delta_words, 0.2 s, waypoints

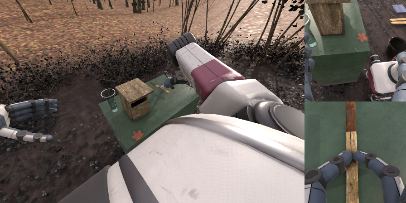R 77 529 731, -54 67 52, 65 -7 76, 1, tips 0 -14 144, 23 89 139, 0 4 145, -23 89 139. L -350 285 201, 77 48 42, 48 0 -87, 126, tips 0 76 145, 23 -74 147, 0 -74 147, -23 -74 147. Camera 573, 0 70 71, 100 0 0

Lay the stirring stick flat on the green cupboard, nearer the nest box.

R right 3 up 1 near 47 ccw 10 close 1t500512495i500493504m500483491r500493504 L right 0
